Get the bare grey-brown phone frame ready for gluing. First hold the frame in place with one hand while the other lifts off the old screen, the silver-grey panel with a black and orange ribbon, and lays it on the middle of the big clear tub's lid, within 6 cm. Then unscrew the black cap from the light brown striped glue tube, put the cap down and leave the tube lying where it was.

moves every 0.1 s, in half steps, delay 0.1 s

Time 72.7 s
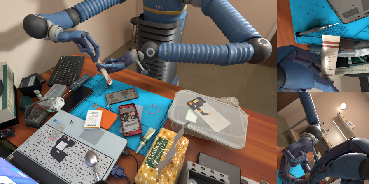C543 R455587394553583482585450519000t516533644i524544643m506545642r491535558e394583513 L460596392413477456543421456019t517479645i523442640m507448643r491464558e636584410

hold
hold
R497496503500500500500t499505500i499495498m500496499 L498496504
Ri498494498
R500498503t500507499m500495498 L500496503
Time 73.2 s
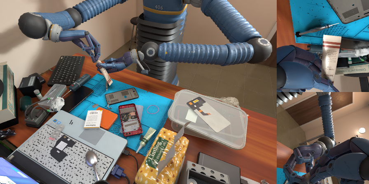C543 R455587394553583483580458543000t516533644i524544643m506545642r491535558e398581507 L460596392413477456543421456019t516479645i523442640m507447643r491464558e636584410

Rt500505499i498495498m500496498
R497496503t500503499i499499498m500499498r500499503
R494494503t499500500i500505499m500505500r501496508
R491492502t499498500i501509500m500507500r500498509
R489488502i500508499m500507500r500499507e500488494
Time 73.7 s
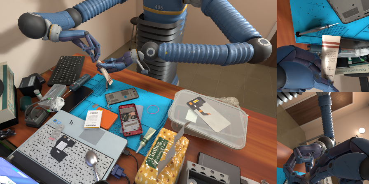C543 R454587394553583483580458543000t516532644i524546643m506547642r491534561e398581507 L460596392413477456543421456019t516479645i523442640m507447643r491464558e636584410

R487482504i500505499r500499506
R487478507i498503499m500502499
R490478507t500496500i498505499m500504499
R494480508t500492501i499508500m500509500
R498484507t500493500i500505500m500507500
